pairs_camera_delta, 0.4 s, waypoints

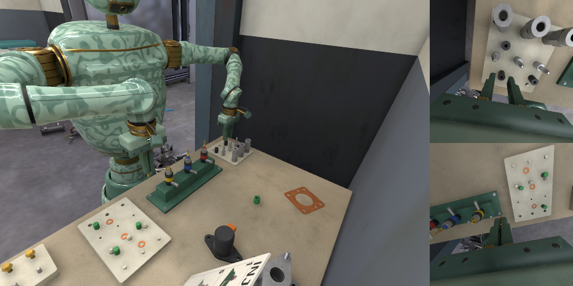R -191 72 596, -6 85 52, -63 37 -68, 3. L 59 -30 989, -5 85 52, -62 38 -68, 27. Base. Camera 543, 6 -85 -52

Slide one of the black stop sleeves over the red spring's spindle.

R: position x=+45 y=-32 z=+38 rotation rx=+0.2 ry=+0.0 rz=-0.4 grip=-3 | L: position x=+0 y=+0 z=+0 rotation rx=-0.1 ry=+0.1 rz=+0.6 | base forward=+0 left=+0 turn_left=+0.0
